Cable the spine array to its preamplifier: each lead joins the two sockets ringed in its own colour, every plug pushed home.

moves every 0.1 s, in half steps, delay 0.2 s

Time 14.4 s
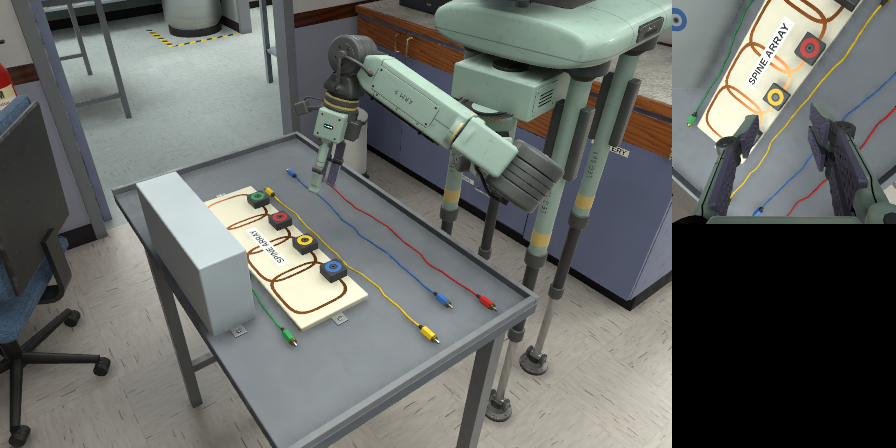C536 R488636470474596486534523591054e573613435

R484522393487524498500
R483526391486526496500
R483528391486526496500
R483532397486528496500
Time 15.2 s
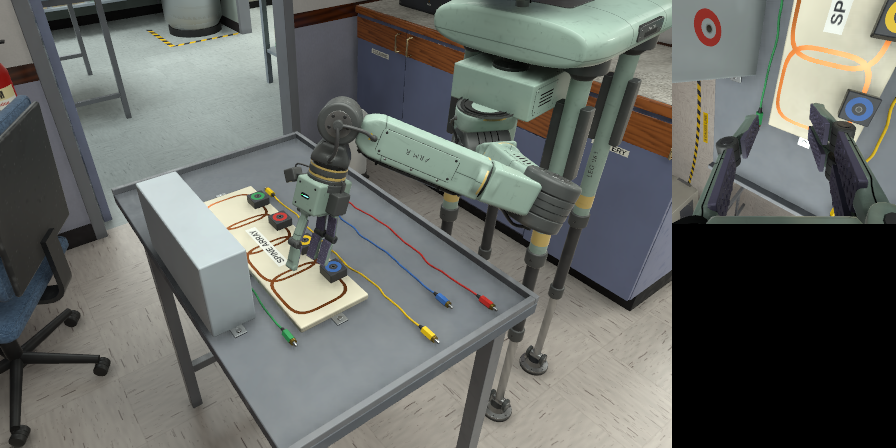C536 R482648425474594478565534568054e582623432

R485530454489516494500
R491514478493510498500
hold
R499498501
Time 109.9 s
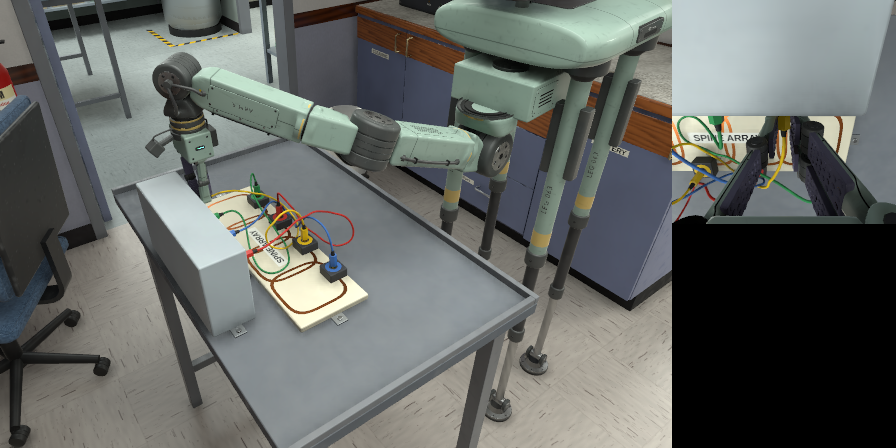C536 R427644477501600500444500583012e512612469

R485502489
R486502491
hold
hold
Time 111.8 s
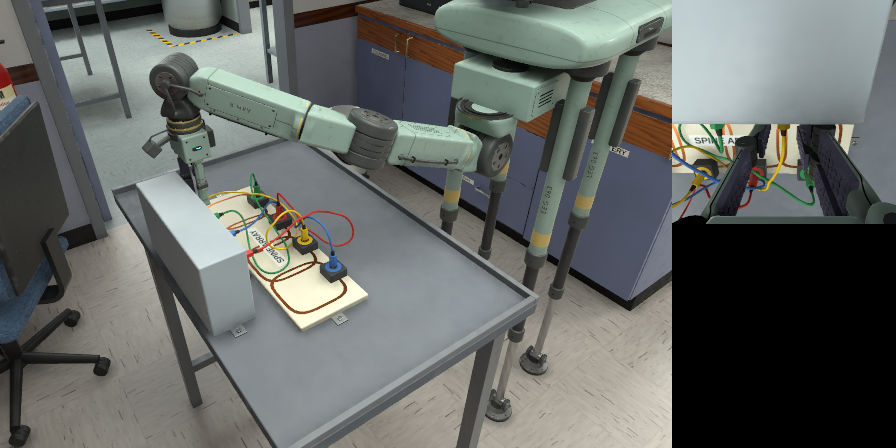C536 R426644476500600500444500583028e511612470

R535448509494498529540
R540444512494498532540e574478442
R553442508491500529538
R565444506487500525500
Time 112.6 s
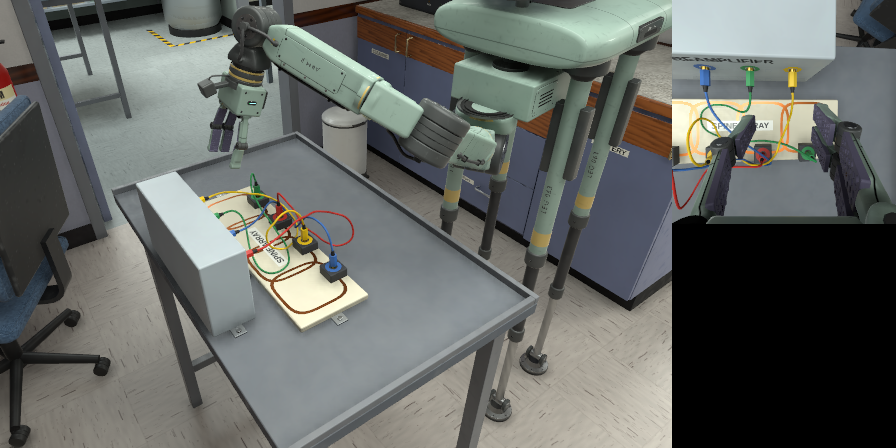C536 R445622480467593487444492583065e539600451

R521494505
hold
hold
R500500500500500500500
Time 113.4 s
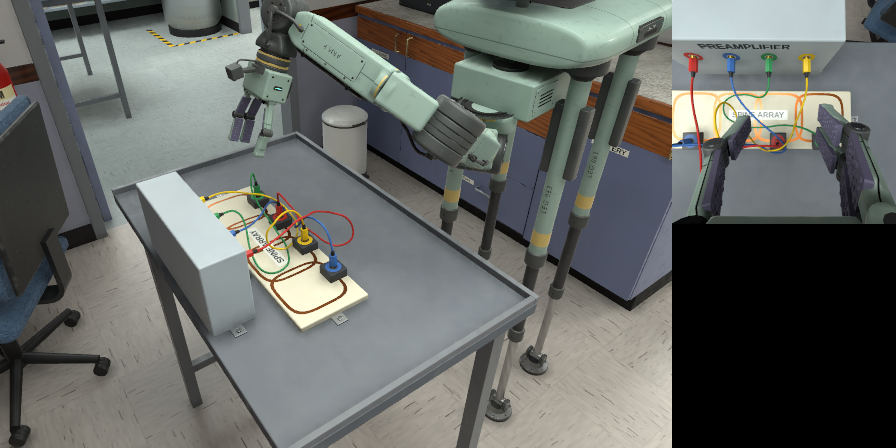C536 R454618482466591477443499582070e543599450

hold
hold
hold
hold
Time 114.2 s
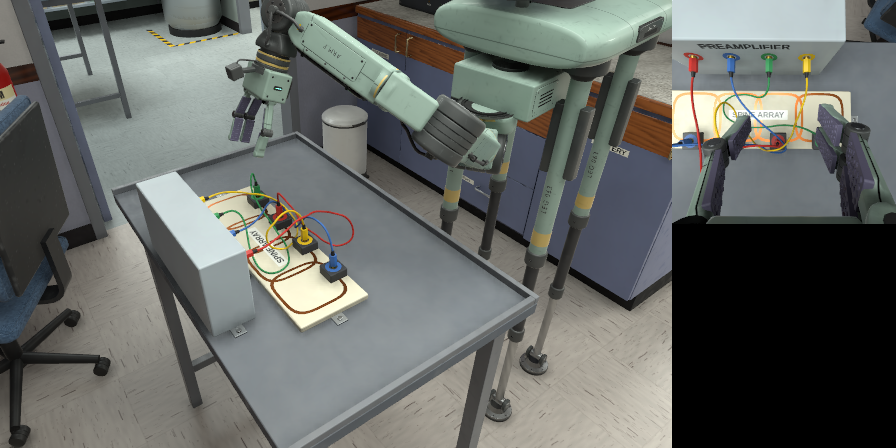C536 R454618482466591477443500582070e543599450

done
